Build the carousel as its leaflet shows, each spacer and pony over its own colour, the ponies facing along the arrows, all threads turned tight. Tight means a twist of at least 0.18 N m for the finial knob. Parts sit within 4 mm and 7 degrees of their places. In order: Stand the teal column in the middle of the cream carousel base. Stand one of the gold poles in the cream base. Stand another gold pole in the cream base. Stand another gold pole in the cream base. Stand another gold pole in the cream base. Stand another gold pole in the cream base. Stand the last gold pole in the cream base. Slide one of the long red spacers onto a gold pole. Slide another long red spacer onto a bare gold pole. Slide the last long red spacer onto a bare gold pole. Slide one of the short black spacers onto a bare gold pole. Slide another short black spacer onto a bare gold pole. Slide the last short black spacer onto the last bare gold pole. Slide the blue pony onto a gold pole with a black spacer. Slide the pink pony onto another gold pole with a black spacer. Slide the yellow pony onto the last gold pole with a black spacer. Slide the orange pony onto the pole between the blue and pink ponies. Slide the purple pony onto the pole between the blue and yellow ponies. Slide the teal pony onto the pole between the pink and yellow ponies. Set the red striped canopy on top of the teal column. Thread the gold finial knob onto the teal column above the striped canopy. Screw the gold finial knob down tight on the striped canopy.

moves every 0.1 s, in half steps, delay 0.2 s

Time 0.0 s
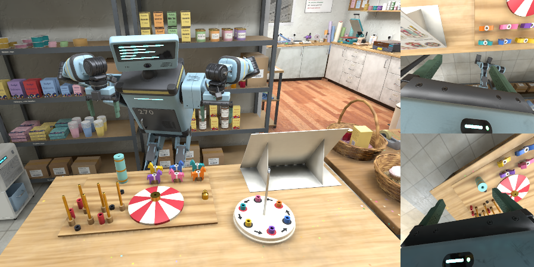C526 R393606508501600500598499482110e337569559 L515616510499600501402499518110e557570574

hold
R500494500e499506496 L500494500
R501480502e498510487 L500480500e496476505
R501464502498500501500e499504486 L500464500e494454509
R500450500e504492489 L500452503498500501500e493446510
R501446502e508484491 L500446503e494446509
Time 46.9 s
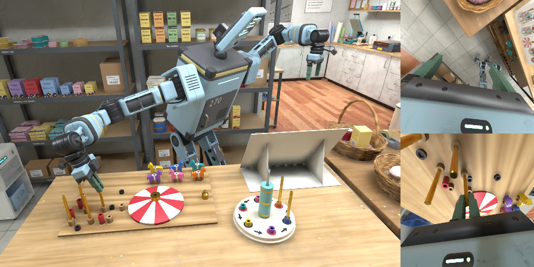C526 R402654443534594502492500600009e396604517 L654593607499600500432499427110e618541676

R522438496500502500500
R552446489500504500500
R578458484500508500500
R594466480502508499500
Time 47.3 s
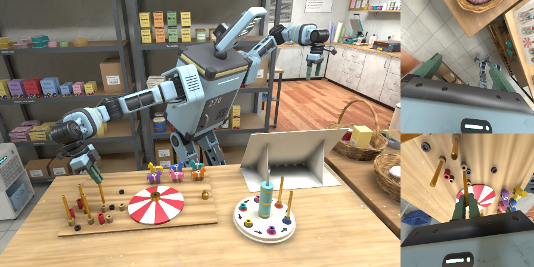C526 R406642442534594502494501600009e396601517 L654593608499600500432499427110e618541676

R599474479502508499500
R602480479500510500500
R602484479500510500500
R602486479500510500500
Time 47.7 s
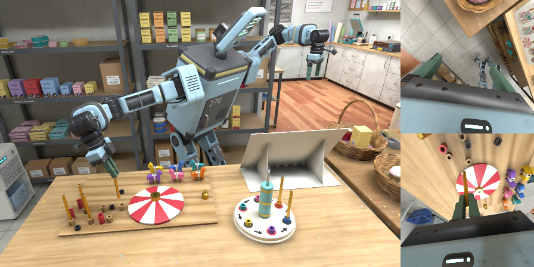C526 R426635438534594500500500600009e398600511 L654593607499600500432499427110e618541676

R602486479499510498500
R602488479499510498500
R602490479500510500500
R603492478500510500500
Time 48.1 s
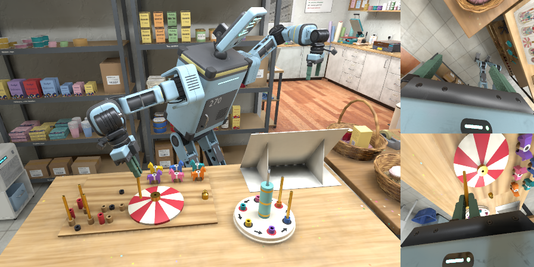C526 R449632433534594497508500600009e402598503 L654593607499600500432499427110e618541676

R603494478499510498500
R602496479499510498500
R602496479500510500500
R602496479500510500500
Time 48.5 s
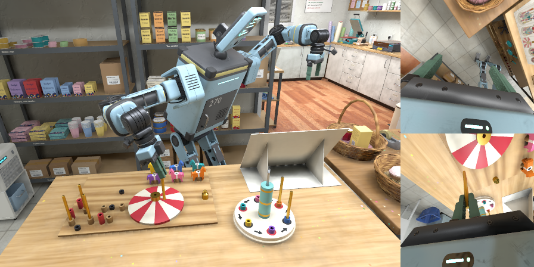C526 R472630428534594495515500599009e410592491 L654593607499600500432499427110e618541676

R602498479499508498500
R602500479499508498500
R602500476500510500500
R603500478498510501500
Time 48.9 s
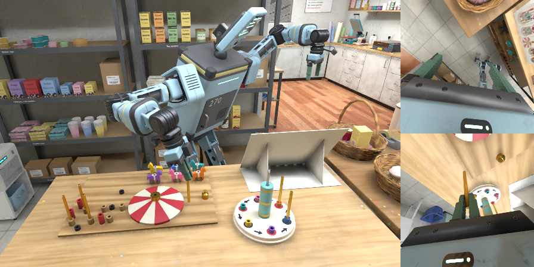C526 R495630424533594493522500598009e423585480 L654593607499600500432499427110e618541676

R602502479497510500500e577478460 Le502500499
R602504479499510498500e584482462
R602508479500510500500e589472466
R602508479500510500500
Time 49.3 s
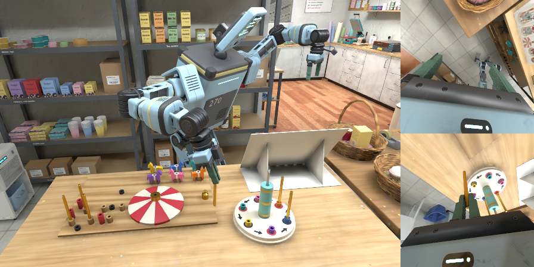C526 R517630419533594490530500595009e441579470 L654593608499600500432499427110e618541676

R600510478499510498500e599474479
R602512479499510498500e606474486
R599518479498510501500e610486493
R592530479498510501500e608504497
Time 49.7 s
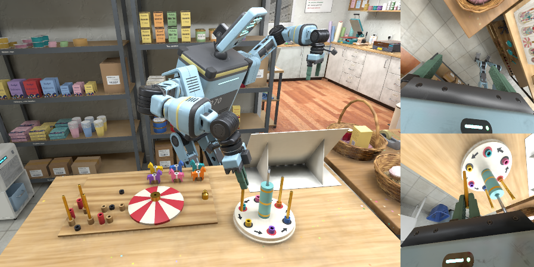C526 R540632414532594488537499593009e464572466 L654593608499600500432499427110e618541676

R580538483499508498500
R549540489
R518534494
R502520499
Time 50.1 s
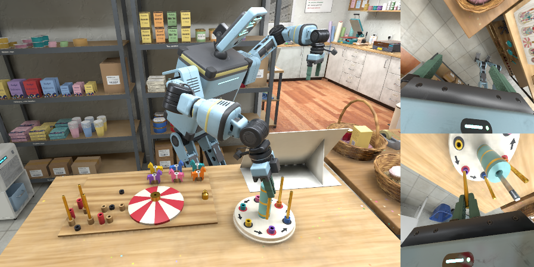C526 R559639411531594486543499590009e483575466 L654593607499600500432499427110e618541676

hold
hold
hold
R499502498
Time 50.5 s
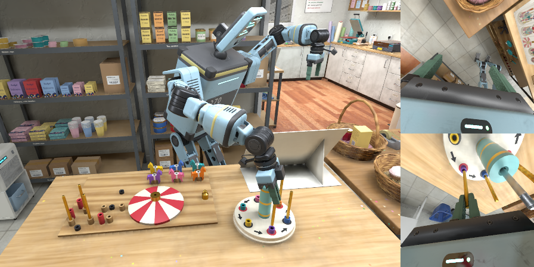C526 R560643410531594485543500590009e484576465 L654593607499600500432499427110e618541676

R499506498
R500508497500502503500
R500510497
R500512500500500500500
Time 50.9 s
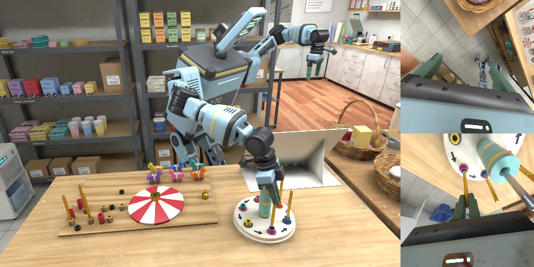C526 R560644410531594486543500590009e485577466 L654593607499600500432499427110e618541676

R500512500
R500512500
R501510502
hold
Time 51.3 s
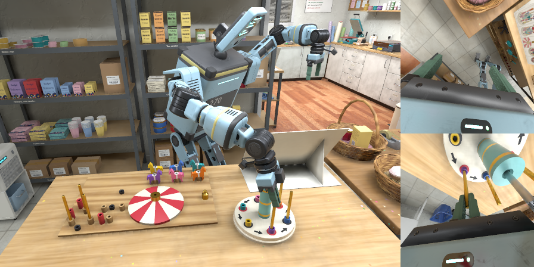C526 R560646410531594485543500590009e485578466 L654593607499600500432499427110e618541676

R498502501
hold
hold
R500510500
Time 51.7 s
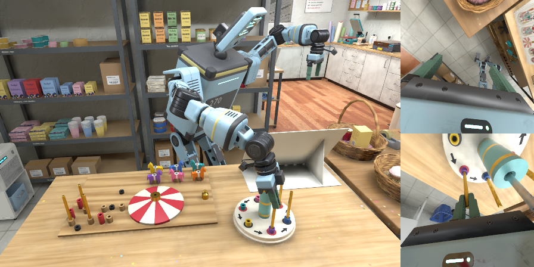C526 R560647410531594485543500590009e485578465 L654593607499600500432499427110e618541676

R500518500501500502515
hold
hold
R500500500
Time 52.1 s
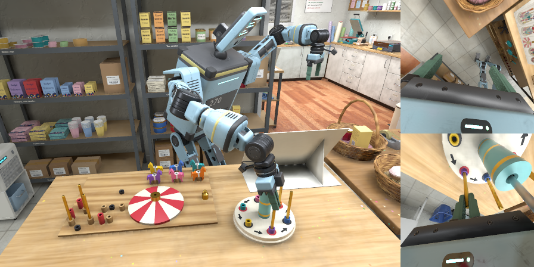C526 R560650410531594485543500590020e486579465 L654593607499600500432499427110e618541676

hold
hold
hold
hold
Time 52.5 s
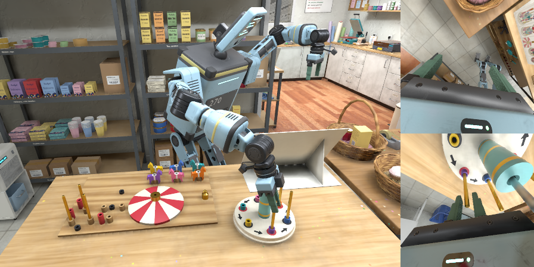C526 R560650410530594485543500590024e486580465 L654593608499600500432499427110e618541676

R500478500
R497454500
R493440500
R484438502500498500500
